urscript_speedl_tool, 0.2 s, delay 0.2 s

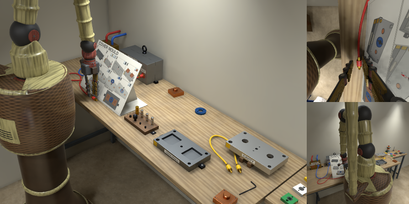R -324 1010 1724, 2 100 -9, 72 5 69, 30. Base. Camera 1058, 1 53 85, 100 -2 0

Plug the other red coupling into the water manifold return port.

speedl(in_tool([0.004, -0.028, 0.039, 0.00, 0.00, 0.00]), a=5)
rq_move(198)
set_base([0.000, 0.000, 0.00])
